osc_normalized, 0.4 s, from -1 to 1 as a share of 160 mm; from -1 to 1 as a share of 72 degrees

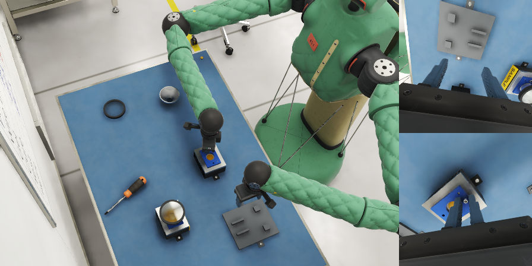R 712 98 78, 0 0 -100, -51 -86 0, 15. L 715 383 171, 0 0 -100, 100 -9 0, 67. Base. Camera 1253 829 1766, -28 -41 -87, -87 49 5

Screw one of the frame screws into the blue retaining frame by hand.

[-0.002, -0.002, -0.002, 0.000, 0.001, 0.653, 0.73, 0.000, 0.000, 0.000, 0.000, 0.000, 0.000, -0.22, 0.000, 0.000, 0.000]
